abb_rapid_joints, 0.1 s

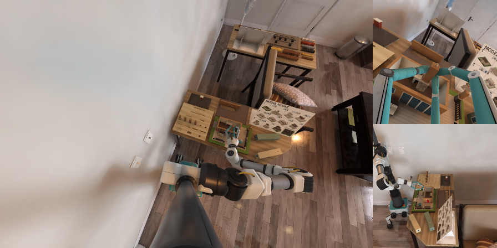R joints 50 76 -119 127 -47 -72 -143, 462 -322 199, 92 -11 -38, -12 -99 -1, 10, tips 0 -20 199, 6 5 197, -6 5 197. Torso joints 509. Base. Camera 28 1 1212, 35 8 -93, 20 -98 -1
MoveAbsJ [49.6,75.9,-118.8,126.5,-47.3,-72.3,-142.9], vmax, fine, tool0;
g_MoveTo 10.5;
Set_thumb [0.0,-19.5,198.8];
Set_index [6.2,4.8,197.1];
Set_middle [-5.8,4.7,197.0];
Set_torso [509.0];
Set_base [0.0,0.0,0.0];

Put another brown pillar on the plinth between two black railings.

MoveAbsJ [50.1,87.2,-117.8,121.6,-55.1,-59.2,-133.2], vmax, fine, tool0;
g_MoveTo 0.0;
Set_thumb [0.0,0.5,191.8];
Set_index [4.2,-9.0,193.9];
Set_middle [-4.4,-8.6,193.9];
Set_base [0.0,-0.1,0.0];
